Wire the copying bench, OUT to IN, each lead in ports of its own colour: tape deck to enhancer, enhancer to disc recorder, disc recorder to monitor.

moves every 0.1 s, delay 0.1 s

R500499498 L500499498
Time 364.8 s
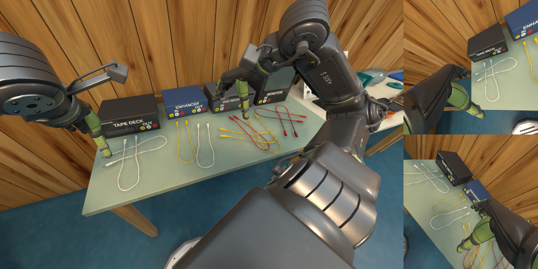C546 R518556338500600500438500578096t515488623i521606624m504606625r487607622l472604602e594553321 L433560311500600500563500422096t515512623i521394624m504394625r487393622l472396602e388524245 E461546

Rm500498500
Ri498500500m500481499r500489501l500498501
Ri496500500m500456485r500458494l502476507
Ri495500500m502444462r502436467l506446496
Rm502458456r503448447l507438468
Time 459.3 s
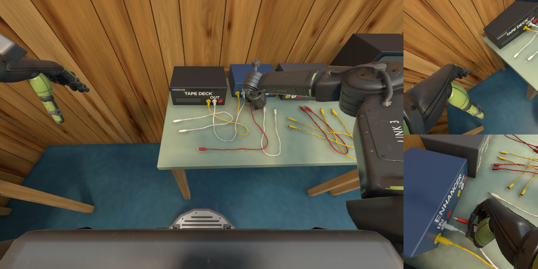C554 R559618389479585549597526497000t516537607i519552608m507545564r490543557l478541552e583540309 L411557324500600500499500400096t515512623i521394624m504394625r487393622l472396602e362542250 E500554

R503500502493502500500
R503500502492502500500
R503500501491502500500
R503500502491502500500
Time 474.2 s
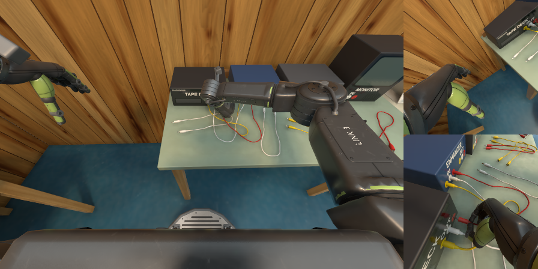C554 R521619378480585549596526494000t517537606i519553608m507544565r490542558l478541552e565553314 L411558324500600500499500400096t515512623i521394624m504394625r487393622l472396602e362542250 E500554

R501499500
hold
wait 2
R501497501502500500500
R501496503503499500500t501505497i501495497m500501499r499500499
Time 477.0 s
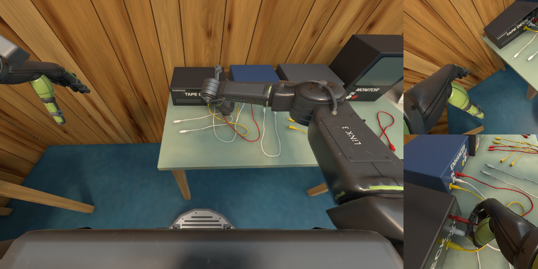C554 R521618381479584551596526495000t518537607i519553609m507545563r490543556l478542551e564553314 L411558324500600500499500400096t515512623i521394624m504394625r487393622l472396602e362542249 E500554

hold
Li499500500m500507500r500502500
Li497500500m500533494r500520501l501508504
Li495500500m501556473r501552487l503537506
Li495500500m502552457r502563458l507561486
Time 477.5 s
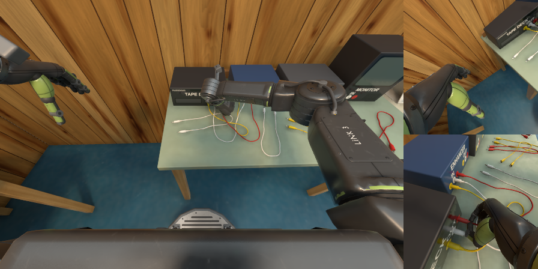C554 R521618381479584551596526495000t518537607i519553609m507545563r490543556l478542551e564553314 L411558324500600500499500400092t515512623i519394624m504415623r487405623l472400605e362542249 E500554

Lm502529460r502543447l506555457
Lm501509477r502515460l505527453
Lm501502491r501502485
Lm500500494r500500498l500499491
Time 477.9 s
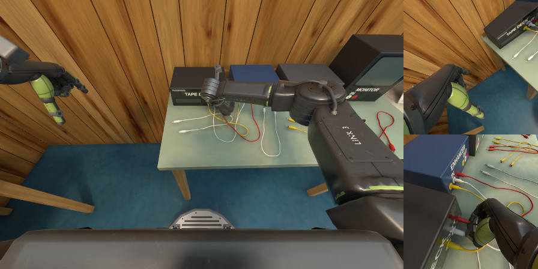C554 R521618381479584551596526495000t518537607i519553609m507545563r490543556l478542551e564553314 L411558324500600500499500400072t515512623i515395624m506456579r490460570l479462565e362542249 E500554

Lr500500498
Lr500500498l500500498
Lr500500498l500500499
Rt500510495 Lt500499501i500502501r500500498
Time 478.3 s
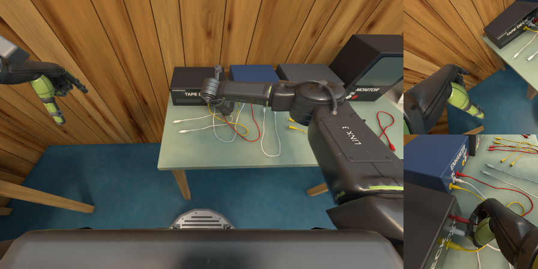C554 R521618381479584551596526495000t518537607i519553609m507545563r490543556l478542551e564553314 L411558324500600500499500400072t515512623i515395624m506456574r490460568l479461560e362542249 E500554

Rt500508496i502493495m500500501r500500501l501499501 L504499500t500488501i500517499
R501499496t500502498i501500497m500501503r500498503l501498503 L508499502
R501497495t499496499i499507498m500499509r500499505l501498505 L511499503t500486501i500513496
R500494495t499494500i498509499m499500508r500499506l501498507 L512498503i501513483
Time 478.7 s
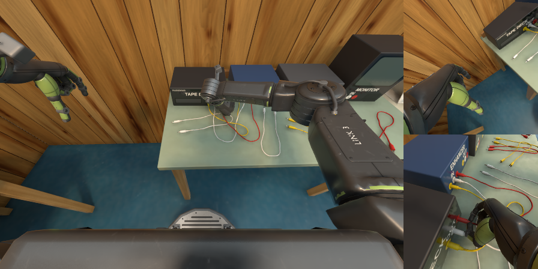C554 R521618380479584551596526496000t518537606i520555607m507545566r490542559l478540554e565552314 L414559325500600500499500400050t515499626i515412623m506456574r490460566l479461560e363542252 E500554

R501489491t499493501i498509501r500499504 L509498502t500496498i501512485
R502483485i499504501m500499504r500500502l500499504 Lt500494493i501510488
R507477477499501499500t500499500m500499503r500500502 Lt501490485i501509497
R516474471499501498500m500499501r500500502l500500501 Lt501490484i501508500
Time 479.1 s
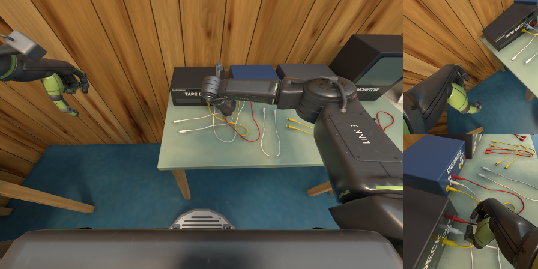C554 R522611374480584551596526495007t518531607i518563608m506544574r490541564l478539559e569548313 L416558326500600500499500400034t516490619i516426608m506456574r490460566l479461560e363541255 E500554

R526476468499501497500m500500501e528481492 Lt501490488i501505500
R535480468498502496500r500499501 Lt501490494i501505500
R540482468497503495500r500499501 Lt500490498i500503500
R541483468497503495500 Lt500496500i500501500
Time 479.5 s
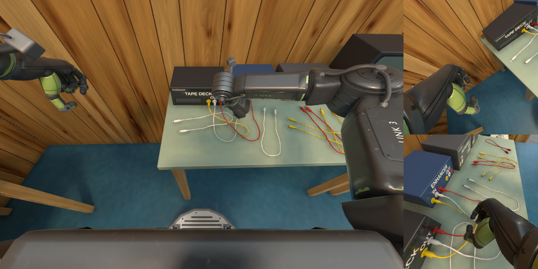C554 R536601360486586549598520492007t518531607i518563608m506543574r490540565l478539560e583540309 L416558326500600500499500400018t517478607i518433608m506456574r490460566l479461560e363541255 E500554

R540483469497503495500e530476482 Lt500495498i501507497m500500499r500500498l500500499
R540483469497503495500e525465480 Lt500498500i500501500m500500501r500500499l501500500
R540483468497503495500e526470477 Lt501497500m500500501
R540484468497503495500e525475475 Lt500497499i500502499m500501500
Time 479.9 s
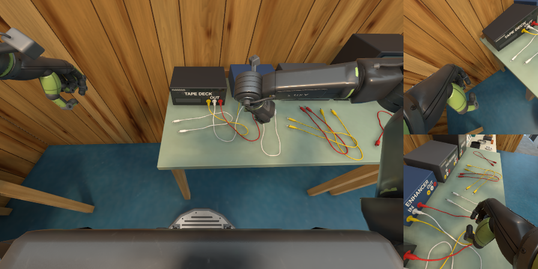C554 R553594346494588546598513487007t518531607i518563608m506543575r490540566l478539560e596529299 L416558326500600500499500400012t517473606i518436607m506456574r490460565l479461559e363541255 E500554

R541484468497504495500e528481472 Lt501498500i500499500m500501500r500500501
R541483468497504495500e529490470 Lt500499500m500500499
R540484469497503495500e530496468 Lm500499500
R539484469497503496500e529499466
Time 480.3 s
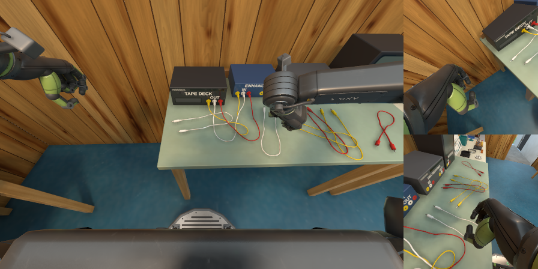C554 R570587332503590543598505482007t518531607i518563608m506543575r490540566l478539560e608523286 L415557326500600500499500400010t517471606i518435607m506457574r490460566l479461560e363541256 E500554

R533486474498503496500
R526489480498502496500
R516493487
R506497495499501499500
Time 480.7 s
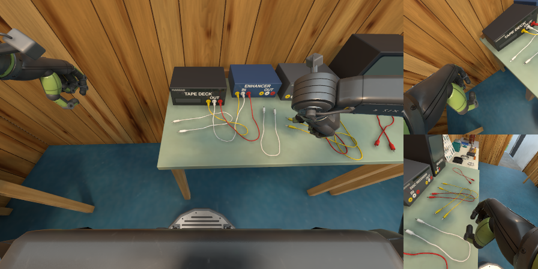C554 R581582323508591540598501480007t518531607i518563608m506543575r490540566l478539560e617525275 L415558326500600501499501400011t517471606i518435607m506456574r490460566l479461560e363541256 E500554

hold
hold
hold
hold
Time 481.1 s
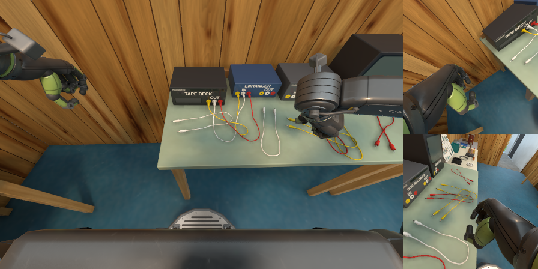C554 R582582323508591540598500479007t518531607i518563608m506543575r490540566l478539560e616525275 L415558326500600500499500400011t517471606i518435607m506456574r490460566l479461560e363541255 E500554

hold
L501498498
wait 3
L501499500
L501498502501500500500
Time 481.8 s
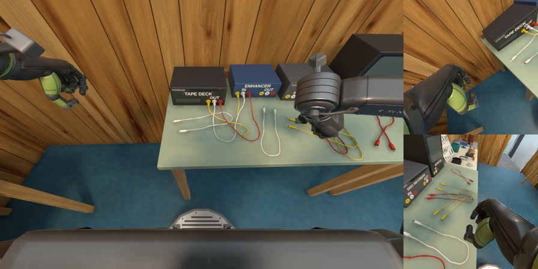C554 R582582323508591540598500479007t518531607i518563608m506543575r490540566l478539560e616525275 L416558326500600501499501400011t517471606i518435607m506456574r490460566l479461560e363541256 E500554

L502498506503500500500
L503497511506501501500
L504496515508502501500
L505494518510502502500
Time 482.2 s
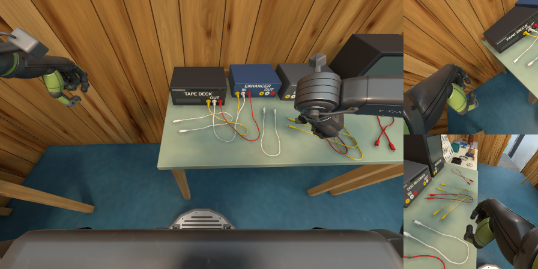C554 R582582323508591540598500479007t518531607i518563608m506543575r490540566l478539560e616525275 L417557330499600507498507400011t517471606i518435607m506456574r490460566l479461560e363541257 E500554

L506493522513502502500
L509491525515504502500e502498505
L511488527516505503500e502497507
L514485528518506504500e502498509
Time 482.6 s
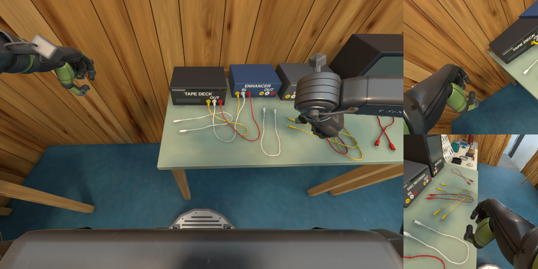C554 R582582323508591540598500479007t518531607i518563608m506543575r490540566l478539560e616525275 L420553341497596526493526404011t517471606i518435607m506456574r490460566l479461560e364540260 E500554

L517484528520508505500e503499510
L521483526521511506500e502499508
L526482523522513507500e503498509
L532480520523515508500e504499512
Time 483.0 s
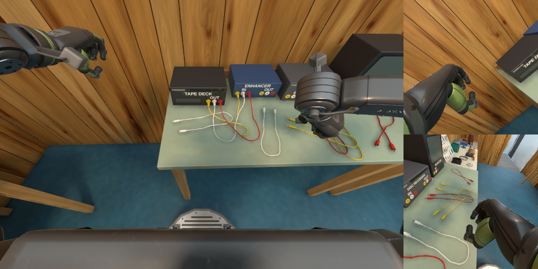C554 R582582323508591540598500479007t518531607i518563608m506543575r490540566l478539560e616525275 L428546355495584554477552418011t517471606i518435607m506456574r490460566l479461560e366539265 E500554

L537481515523518509500e504500512
L542484509523520511500e505497512
L547487502523523513500e506497513
L552493494523526515500e507498514
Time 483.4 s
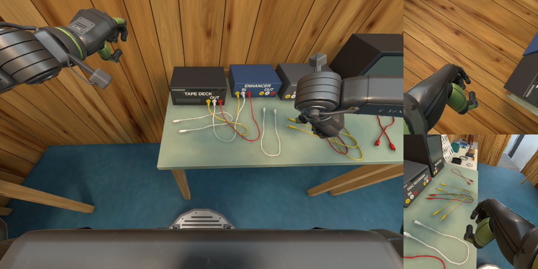C554 R582582323508591540598500479007t518531607i518563608m506543575r490540566l478539560e616524275 L446537362504560580448570451011t517471606i518435607m506456574r490460566l479461560e368538271 E500554

L555500485522528517500e507498514
L558508476522531520500e508496515
L560515467522534525500e508494516
L558522460524536529500e512491519
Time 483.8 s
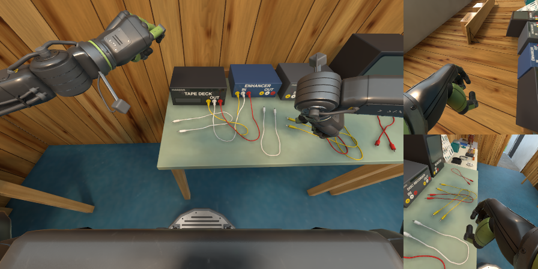C554 R582582323508591540598500479007t518531607i518563608m506543575r490540566l478539560e616525275 L472539355529535589418557504011t517471606i518435607m506456574r490460566l479461560e372536278 E500554

L552528455526537531500
L542533453528538533500
L531539455529539534500
L520546459530540536500
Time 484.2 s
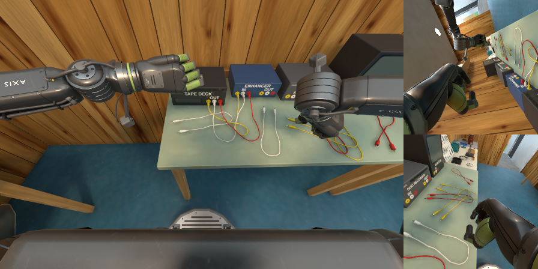C554 R582582323508591540598500479007t518531607i518563608m506543575r490540566l478539560e616524275 L494552334563523574424501565011t517471606i518435607m506456574r490460566l479461560e379530286 E500554

L509550464530540536500e523481521
L497552473530539536500e524484520
L486550484529538536500e527483519
L478544494527536536500e526483517
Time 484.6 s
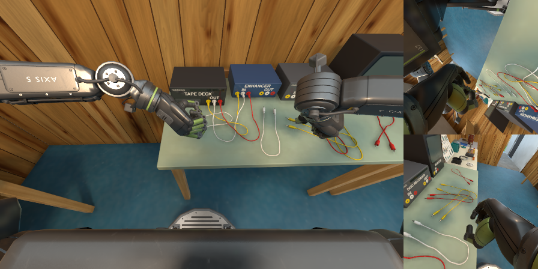C554 R582583323508591540598500479007t518531607i518563608m506543575r490540566l478539560e616524275 L497575320583537542488438578011t517471606i518435607m506456574r490460566l479461560e389522294 E500554

L473537503525533535500e528485516
L470530511522530534500e526485514
L468521517521528533500e526486512
L468512522519525532500e525487510
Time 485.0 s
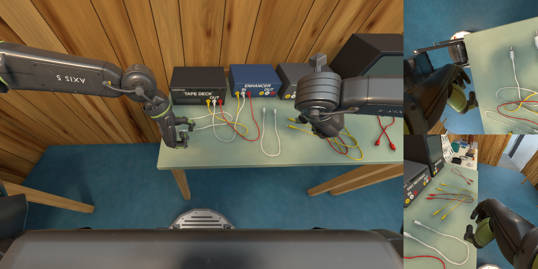C554 R582582323508591540598500479007t518531607i518563608m506543575r490540566l478539560e616524275 L484592322571567521557427539011t517471606i518435607m506456574r490460566l479461560e400516300 E500554

L470506524518521531500e524488509
L474499525517519529500e523489507
L478493525515516526500e521491506
L481489523513513523500e519492505
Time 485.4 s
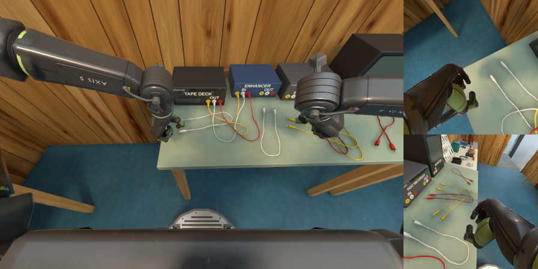C554 R582582322508591540598500479007t518531607i518563608m506543575r490540566l478539560e616524274 L470595333542588523590457498011t517471606i518435607m506456574r490460566l479461560e409512303 E500554

L484487521512511521500e517492504
L488487518511509518500e515495503
L491488514509507514500e512496502
L493489510507505511500e509497502
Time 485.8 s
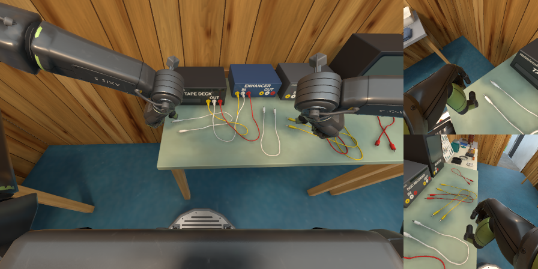C554 R582582322508591540598500479007t518531607i518563608m506543575r490540566l478539560e616524274 L463590343519592534597488477011t517471606i518435607m506456574r490460566l479461560e415509304 E500554

L495491507505503508500e507498502
L497495504503502505500
L498497501
hold
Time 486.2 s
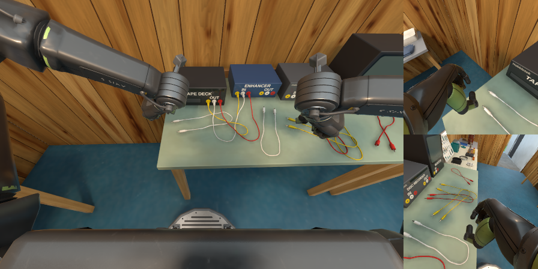C554 R582582322508591540598500479007t518531607i518563608m506543575r490540566l478539560e616524274 L461587346511591539596500473011t517471606i518435607m506456574r490460566l479461560e417508304 E500554

hold
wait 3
L498500499
hold
hold
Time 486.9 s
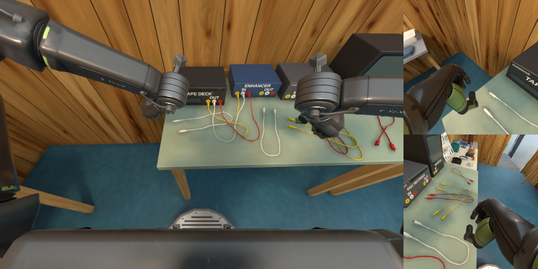C554 R582582322508591540598500479007t518531607i518563608m506543575r490540566l478539560e616524274 L461587346511591539596500473011t517471606i518435607m506456574r490460566l479461560e417508304 E500554

hold
B500498500
B501492500
B503485500
R502500499 B504478500
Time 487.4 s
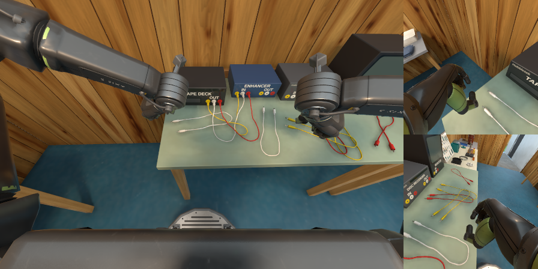C554 R582582323509591540598500479007t518531607i518563608m506543575r490540566l478539560e618524275 L461587346512591539596499473011t517471606i518435607m506456574r490460566l479461560e419508305 E500554

B505472500
B506465500
B507460499
B507455499
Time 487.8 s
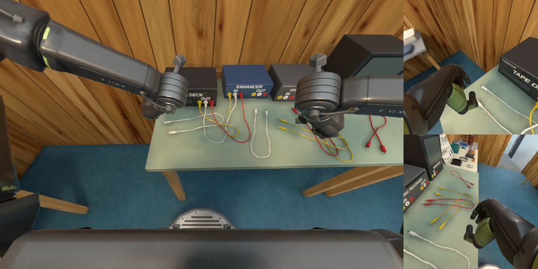C554 R582582322509591540598500479007t518531607i518563608m506543575r490540566l478539560e619524275 L461587346512591539596499473011t517471606i518435607m506456574r490460566l479461560e420508305 E500554

B508450500
B509446500
B510443500
B510440499
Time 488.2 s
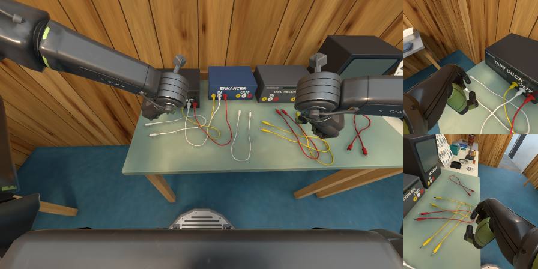C554 R582582322508591540598500479007t518531607i518563608m506543575r490540566l478539560e620524275 L461587346512591539596500473011t517471606i518435607m506456574r490460566l479461560e421508305 E500554

B511439500
B511437500
B511437500
L499499499 B510438499
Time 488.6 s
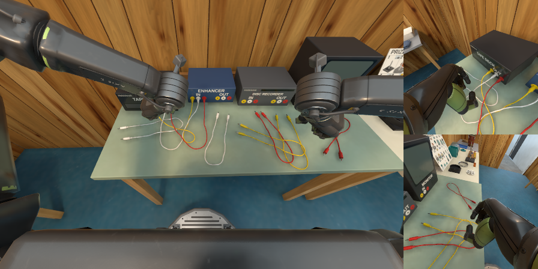C554 R582582322508591540598500479007t518531607i518563608m506543575r490540566l478539560e620524275 L461587346511591539596500473011t517471606i518435607m506456574r490460566l479461560e420508305 E500554

B510439499
B510441499
B510443500
B509447500
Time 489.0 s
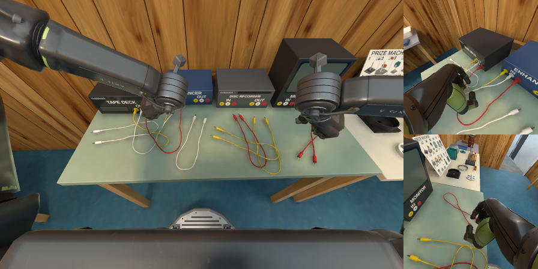C554 R581582322508591540598500479007t518531607i518563608m506543575r490540566l478539560e619524275 L461587346511591539596500473011t517471606i518435607m506456574r490460566l479461560e419508305 E500554

B508451500
B508456500
B507461500
B505467499
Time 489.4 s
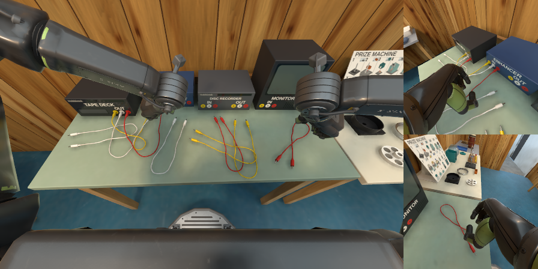C554 R581582322508591540598500479007t518531607i518563608m506543575r490540566l478539560e617524275 L460587346511591539596500473011t517471606i518435607m506456574r490460566l479461560e418508304 E500554

B504473499
B504480500
B503486500
L498499500500500500500 B501493500
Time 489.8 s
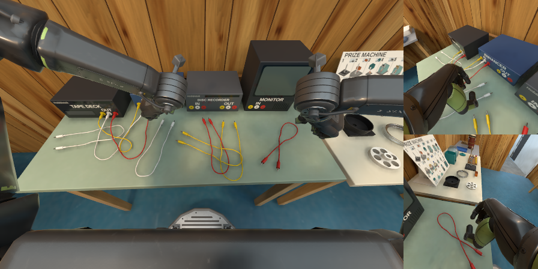C554 R581582322508591540598500479007t518531607i518563608m506543575r490540566l478539560e615524275 L460587346511591539596500473011t517471606i518435607m506456574r490460566l479461560e416508304 E500554

hold
hold
L499508499
L501518500
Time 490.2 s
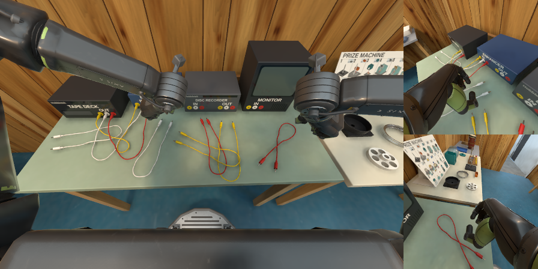C554 R581582322508591540598500479007t518531607i518563608m506543575r490540566l478539560e616524275 L461587346511591539596500473011t517471606i518435607m506456574r490460566l479461560e417509305 E500554

L501529500
L500535500
L500537499
L499536498
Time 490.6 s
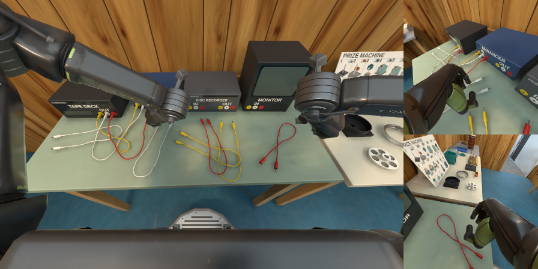C554 R582583322508591540598500479007t518531607i518563608m506543575r490540566l478539560e616524274 L461601347511591539596500473011t517471606i518435607m506456574r490460566l479461560e420518310 E500554

L499529499e503524509
L499520499e496522506
L499509499e495514503
L499502499
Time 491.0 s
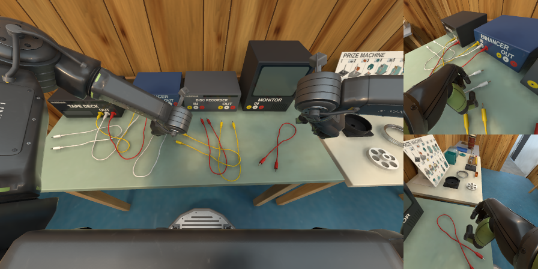C554 R582582322508591540598500479007t518531607i518563608m506543575r490540566l478539560e616524274 L461613346511592539596500473011t517471606i518435607m506456574r490460566l479461560e421527313 E500554

hold
hold
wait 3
L500498500
hold
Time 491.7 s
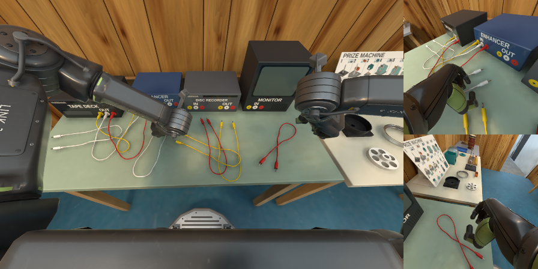C554 R582582322508591540598500479007t518531607i518563608m506543575r490540566l478539560e616524274 L461613346511591539596500473011t517471606i518435607m506456574r490460566l479461560e421527313 E500554

hold
hold
L497506505500499500500t500498500i500501500
L495513512500498500500t501493498i501506498m500500498r500499498l500500498
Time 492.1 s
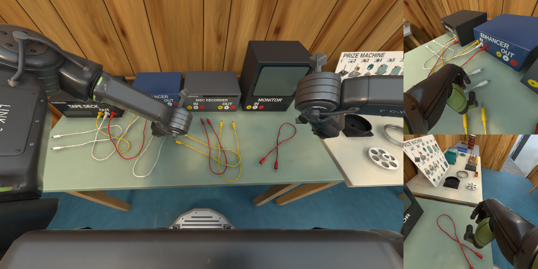C554 R582582322508591540598500479007t518531607i518563608m506543575r490540566l478539560e616524274 L461614348511591539596500473011t517471606i518435607m506456574r490460566l479461560e421528313 E500554

L495516514500498499500t500497499i500503499m500501500r500500499l499500500
L496516512501498499500t501492497i501507497m500500498r500499498l500500498e498517503
L497514506t500501500i500501500m500500501r500500501l500500501e498521503
L498510501t500496499i501505499m500500498r500500498l500500498e496516501
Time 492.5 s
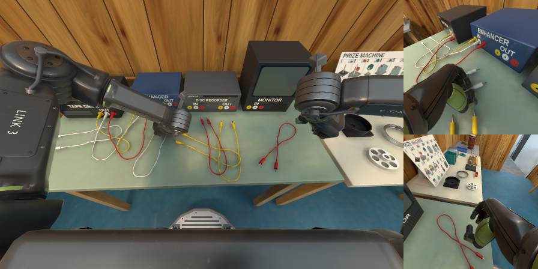C554 R582583322508591540598500479007t518531607i518563608m506543575r490540566l478539560e616524274 L459621353510591540597500476001t518464604i519441605m506457572r490459565l479461558e421535314 E500554

L499505499500500500500t499504502i499497502m500500502r500500501l500500501
Li499497502r500500501
hold
Lt500502501
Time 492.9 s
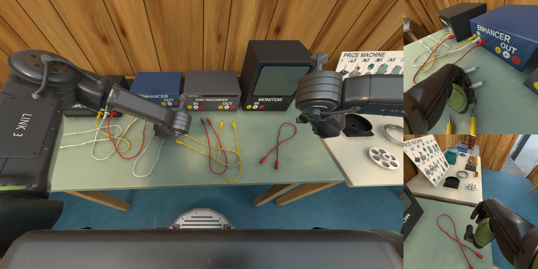C554 R582582322508591540598500479007t518531607i518563608m506543575r490540566l478539560e616524274 L459622353510591540597500476006t517468606i518438608m506457574r490460566l478461559e420537315 E500554

hold
hold
L499501499
L499502499
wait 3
Lt500495500i501504500
L499502498
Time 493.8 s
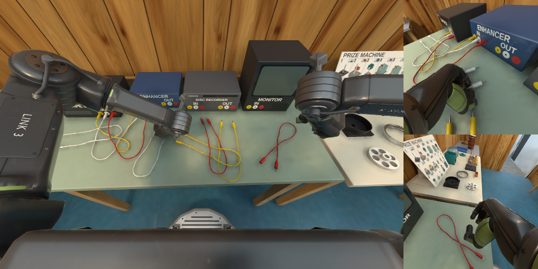C554 R582582322508591540598500479007t518531607i518563608m506543575r490540566l478539560e616524274 L459622353510591540597500476005t518468606i518438607m506457574r490460566l478461559e420537315 E500554

Li501504500
Li500504500
Li500504501
Lt499504501i500504501
